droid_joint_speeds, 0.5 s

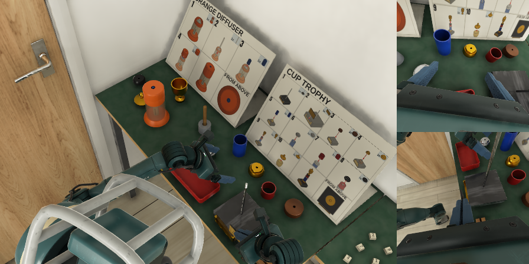R joints 26 26 -32 123 -119 84 -20, 398 -31 883, 18 67 -72, 97 -26 0, 3. L joints 28 29 -28 101 -142 63 2, 577 154 837, 64 -37 -68, -50 -87 0, 110. Torso joints 346. Base. Camera -76 -254 2021, 48 37 -80, 61 -79 0

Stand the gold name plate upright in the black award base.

[-0.05, -0.15, -0.23, -0.02, -0.29, -0.09, 0.12, 1.00, 0.00, 0.00, 0.00, 0.00, 0.00, 0.00, 0.00, 0.00, 0.000, 0.000, 0.000, 0.000]
